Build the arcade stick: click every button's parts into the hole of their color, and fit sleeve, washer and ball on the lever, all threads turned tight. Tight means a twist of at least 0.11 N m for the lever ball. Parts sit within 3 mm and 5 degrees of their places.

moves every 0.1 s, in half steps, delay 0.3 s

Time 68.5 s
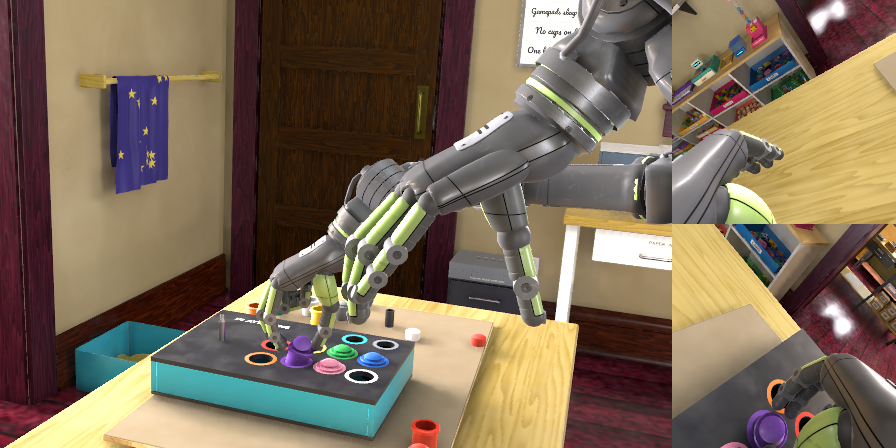C513 R492592482500600500400500498031t515524624i523570625m506570625r490542560l478540554e566546542 L520541376501600500600499492096t515512623i521394624m504394625r487393622l472396602e575528314

R499500498t500505500i500495500m500495500
Rt500504500i500495500m500495500
Rt500504500i500495500m500495500
Rt500504500i500495500m500495500
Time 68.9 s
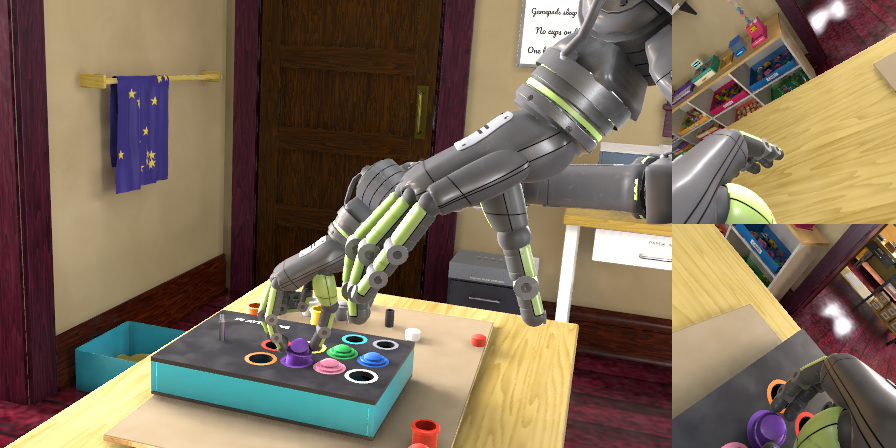C513 R491592481500600500400500498025t515527624i523567625m506567625r490540565l479539559e566546542 L520541376501600500600499492096t515512623i521394624m504394625r487393622l472396602e575528314

Rt500504500i500495500m500495500
Rt500504500i500495500m500495500
R501500502t499504500i500495500m500495500
R501506502t499505500i500494500m500495500
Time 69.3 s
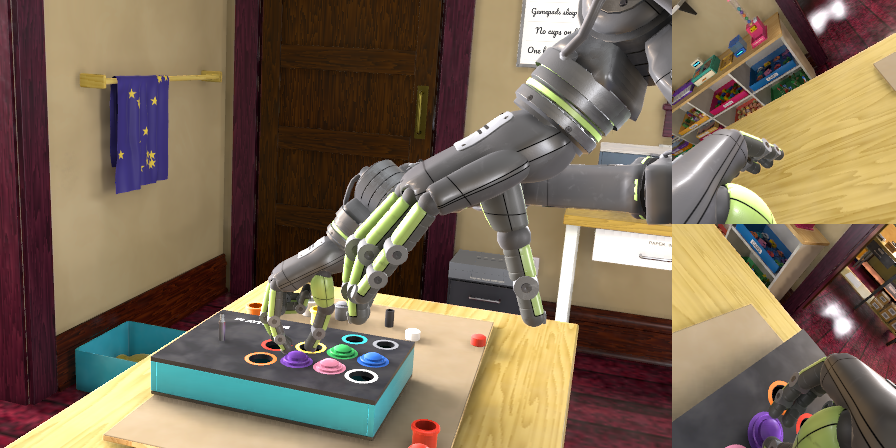C513 R491592481500600500400500498014t515532624i523561625m506561625r490540566l478539560e565547542 L520541376501600500600499492096t515512623i521394624m504394625r487393622l472396602e575528314

R501514502t500505500i500494500m500495500
R501522502t500505500m500496500
R504532502t500503499i500498499m500501500
R505542503t501507497i499497498m500499499r500500499l500500499
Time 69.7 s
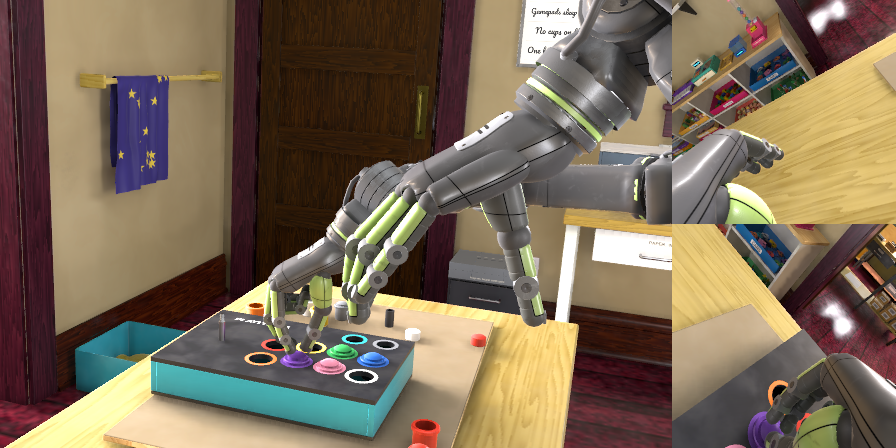C513 R491593481500600500400500498002t515537624i524554626m506554626r490540566l478539560e565547542 L520541376501600500600499492096t515512623i521394624m504394625r487393622l472396602e575528314

R505546503t501508497r500500497l501501498
R505546503i499497499l501500497
R504546505r500500497l501500497
Rr500501498l500501498
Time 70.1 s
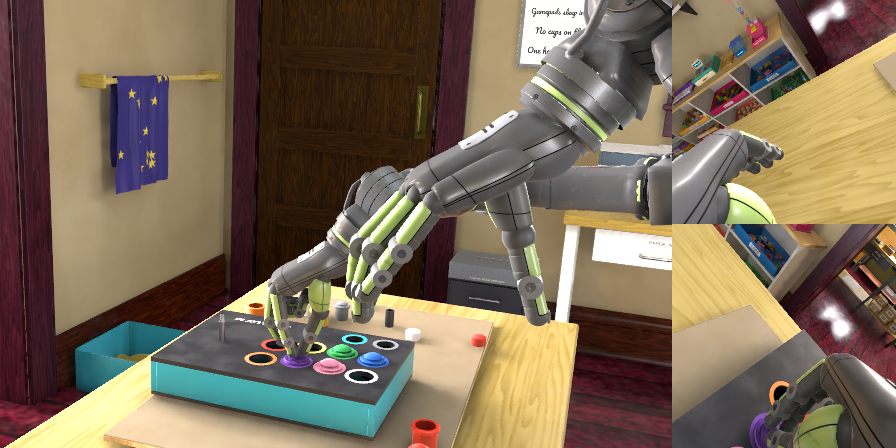C513 R491593481498600500400498498000t515538624i524551625m506552624r490540566l478539559e566548542 L521541376501600500600499492096t515512623i521394624m504394625r487393622l472396602e575528314

hold
R502538506r500501499
R502506506t502500499i500503500m500506501r500500501l500500501
R507474515501502494500t501488501i502514501m501516502r500500502l500500502e505480509
R515464553500508497500t501481501i501517500m500517501r500498503e528478534
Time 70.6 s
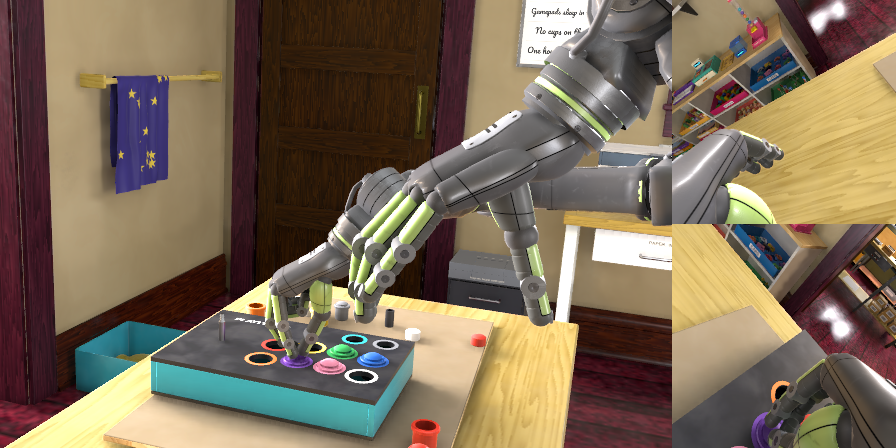C513 R491594481498600499400498498000t514539624i524551626m506550624r490541562l479540556e566548542 L522541376501600500600499492096t515512623i521394624m504394625r487393622l472396602e575528314

R527468589501512502500t500483501i500517500m500516501r500499503l500500502e549482553
R537486607501516502500i499510499m500509500e562490560
R535492608498516501500e567494556
R530498608497516500500l500499501e566494549
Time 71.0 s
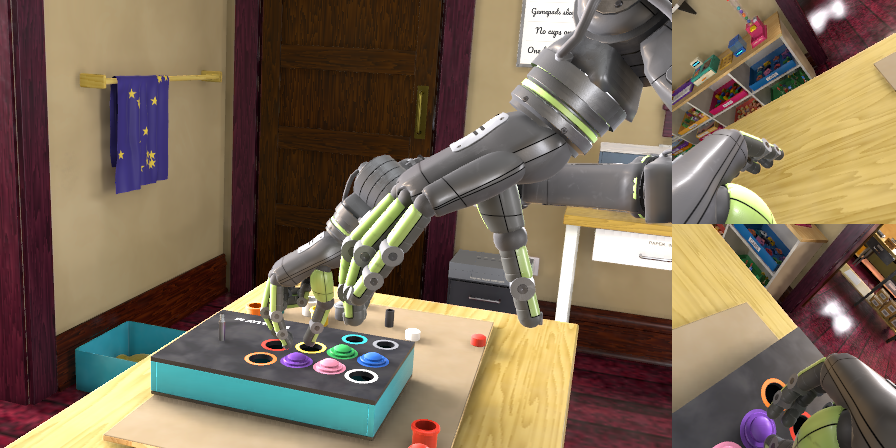C513 R491590485501600500400501501019t515529624i525563626m506564625r490540564l478540557e567545544 L520542376501600500600499492096t515512623i521394624m504394625r487393622l472396602e575528314

R528504606500516500500
R528506606502516499500
R530506605500516500500
R530508605500518500500
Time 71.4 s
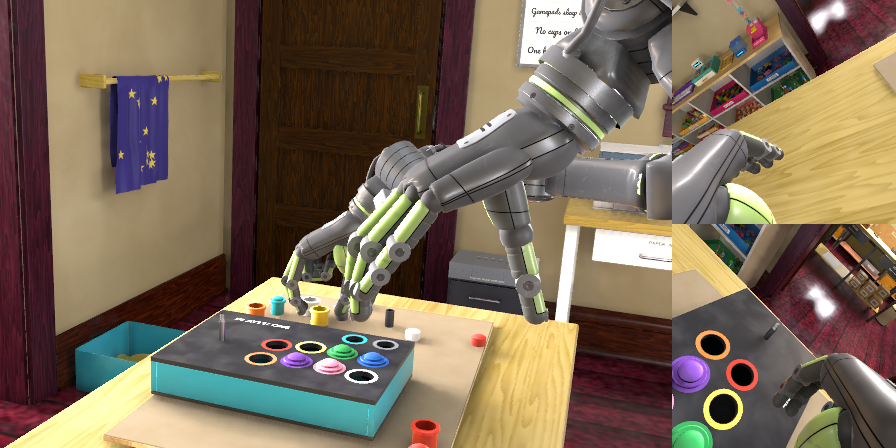C513 R498588509500600499401500512038t515520625i524573625m506573625r490540565l478540559e582544556 L521541376501600500600499492096t515512623i521394624m504394625r487393622l472396602e575528314

R531512607500516500500l501500500
R530514605500516500500
R528516604500516500500
R528518604500516500500
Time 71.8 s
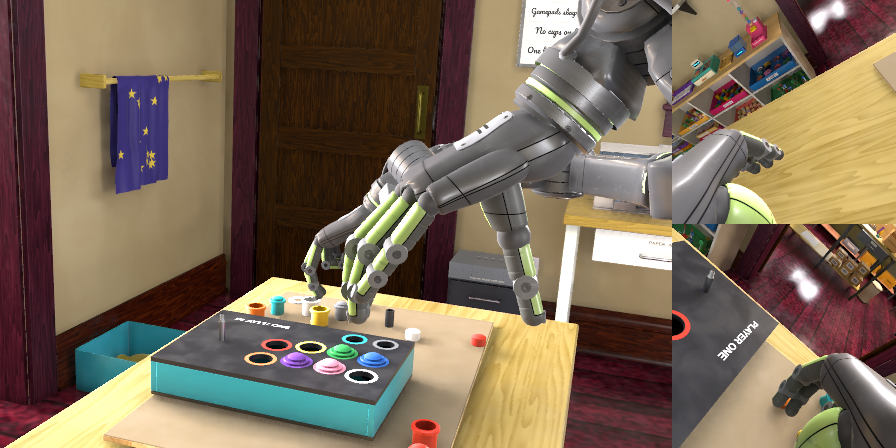C513 R504590531500600500403500525038t515520625i524573625m506573625r490540566l478539559e596543564 L520541376501600500600499492096t515512623i521394624m504394625r487393622l472396602e575528314

R528522604500516500500
R529526601501518502500
R528528596501518502500
R523528582500514500500
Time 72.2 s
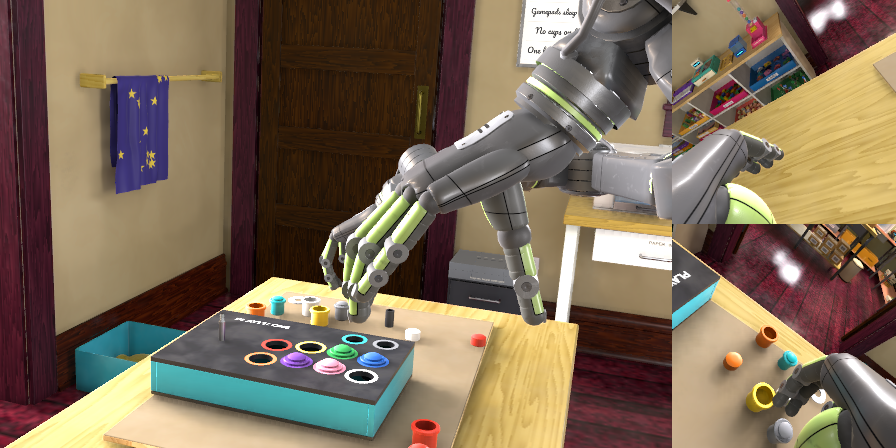C513 R510594554500600500407500536038t515520625i524573625m506573625r490540566l479539559e608543567 L521541376501600500600499492096t515512623i521394624m504394625r487393622l472396602e575528314

R517522558500510500500
R510512531
hold
hold
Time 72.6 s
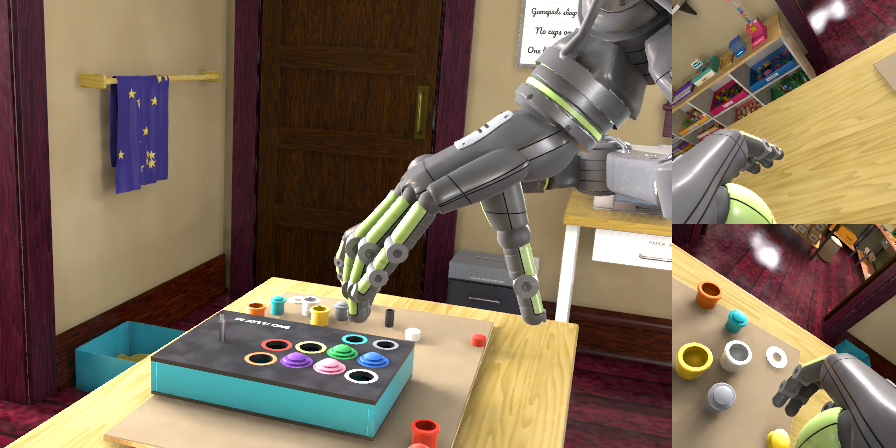C513 R516601575500600499411500546038t515520625i524573625m506573625r490540566l479539559e614542569 L521541376501600500600499492096t515512623i521394624m504394625r487393622l472396602e575528314

hold
hold
hold
R501496494
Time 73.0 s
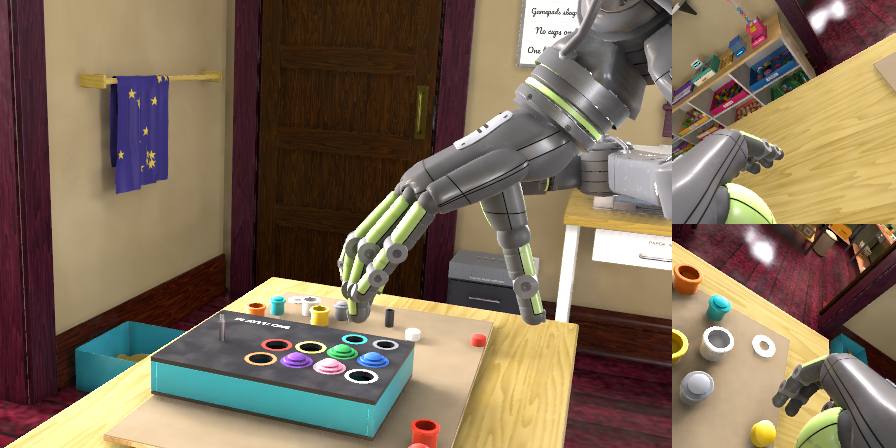C513 R517603579500600500412500548038t515520625i524573625m506573625r490540566l479539559e615542569 L520541376501600500600499492096t515512623i521394624m504394625r487393622l472396602e575528314

hold
hold
hold
R502516499t500506500i500496500m500495500
R504532499
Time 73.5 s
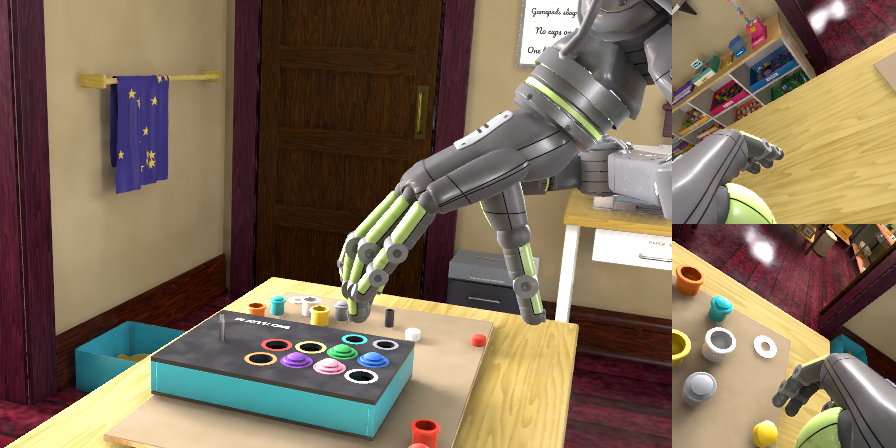C513 R517602578500600500412500548038t515520625i524573625m506573625r490540566l479539559e615542569 L520541376501600500600499492096t515512623i521394624m504394625r487393622l472396602e575528314

R504530499t500505500i500496500m500495500
R503516500t500505500i500496500m500495500
Rt500505500i500496500m500495500
Rt500505500i500496500m500495500
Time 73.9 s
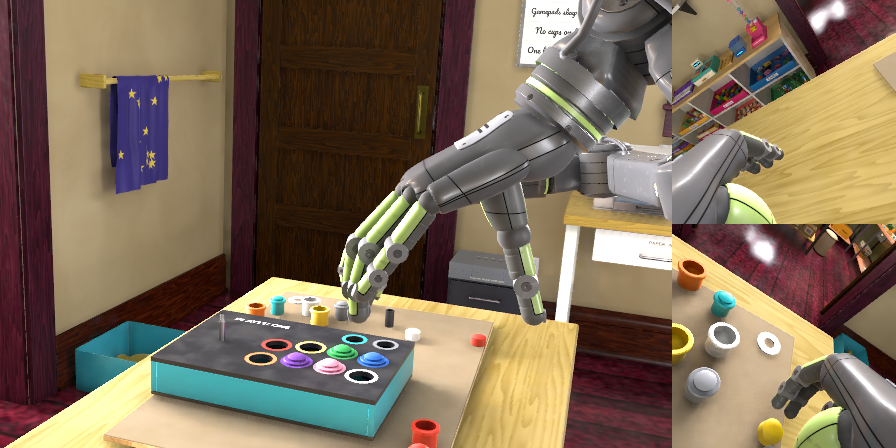C513 R517606578500600500412500548030t515524625i524570625m506569625r490540566l479539559e614543569 L520541376501600500600499492096t515512623i521394624m504394625r487393622l472396602e575528314

Rt500505500i500496500m500495500
R502492499t499500500i500496500m500499500
R502474499t500500499i500495500m500500499
R498452494500498500500t500504499i499500500m500498499
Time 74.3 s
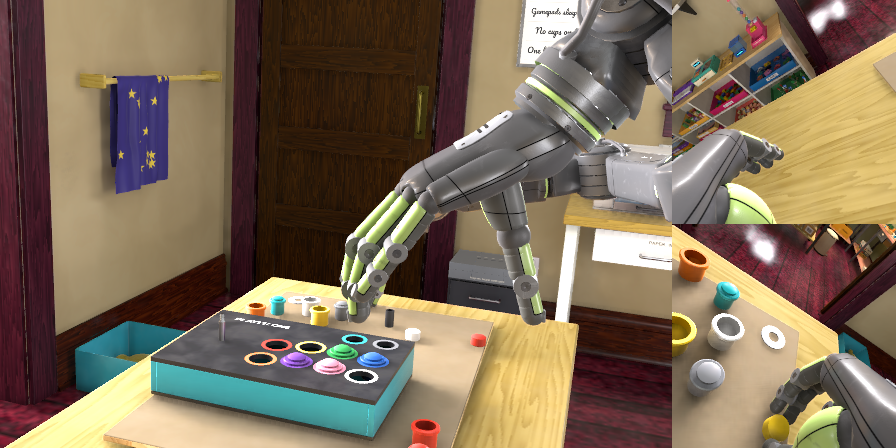C513 R517609578500600500412500548020t515530625i524565625m506564625r490540566l479539559e614544569 L520541376501600500600499492096t515512623i521394624m504394625r487393622l472396602e575528314

R480444467500488500500t501511497i499499499m500495498e487488500
R459452438500476500500t501514496i499497498m500494498r500500497l500500497
R445466421501470502500t501512497i499495498
R442484418500470500500m499493498r500500497
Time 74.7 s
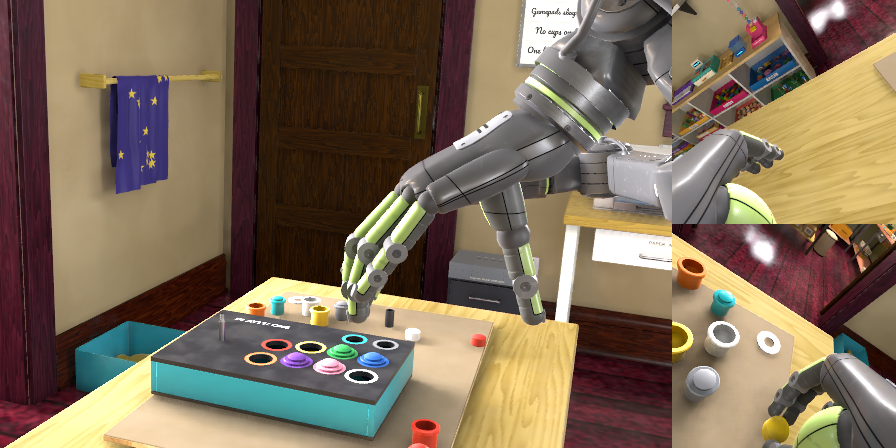C513 R517604578500600500412500548018t515529625i524562626m506563625r490540566l479539559e615543569 L520541376501600500600499492096t515512623i521394624m504394625r487393622l472396602e575528314

R448496424500472500500r500500497l501501498
R455504433500476500500l501501498
R468508451500482500500t501512497r500500497l500501498
R480508470501488502500i500494499r500500497l500500498
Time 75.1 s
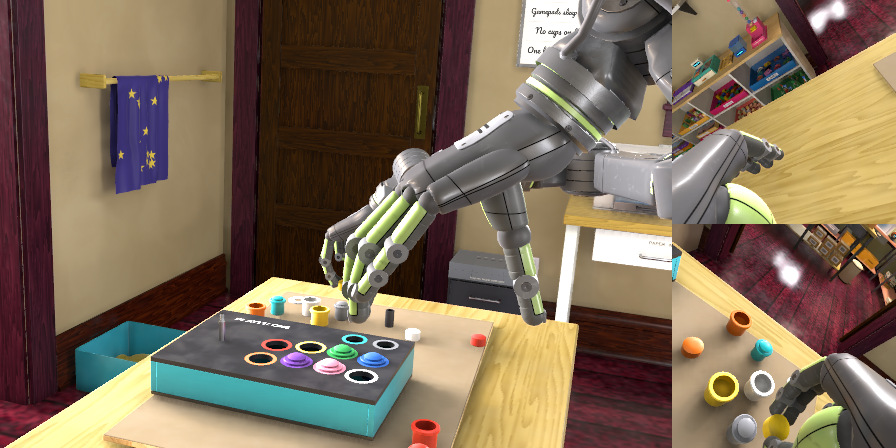C513 R506597563500600500405500530016t515532624i523563625m506563625r490540563l479539556e606543567 L520541376501600500600499492096t515512623i521394624m504394625r487393622l472396602e575528314

R491504486m500493497l500500498
Rt500512496r500501498l500501498
R502498499t500513496l500501498
hold
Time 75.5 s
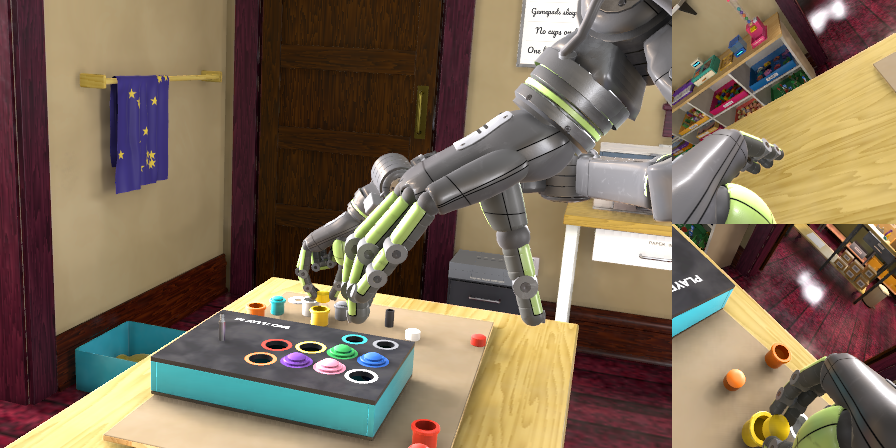C513 R498599553500600500401500516016t516532625i524563625m506562626r491540559l479540554e598545564 L520541376501600500600499492096t515512623i521394624m504394625r487393622l472396602e575528314

Rm500492497r499501499l500501499
Rt501514496
R503498500r499501499
Ri498494498r500502499
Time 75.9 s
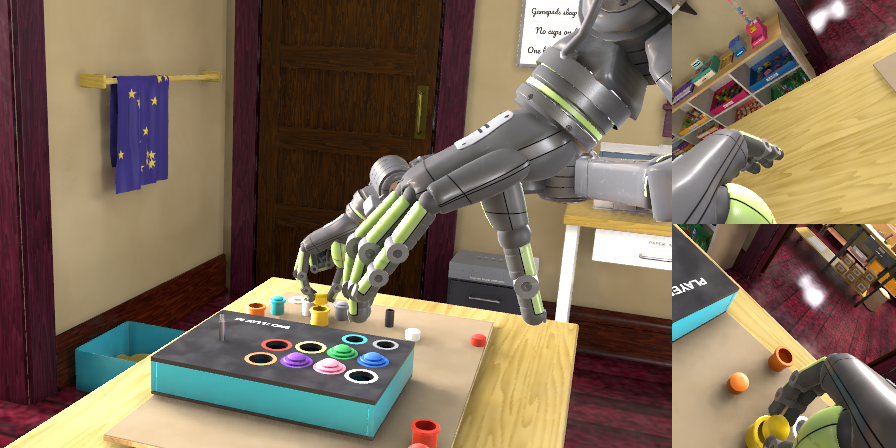C513 R498599552500600500401500516016t515532624i524563625m506562625r490541557l478542551e597545564 L520541376501600500600499492096t515512623i521394624m504394625r487393622l472396602e575528314

hold
R503498500t501515496
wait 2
R502502499
R500506500
R500508500
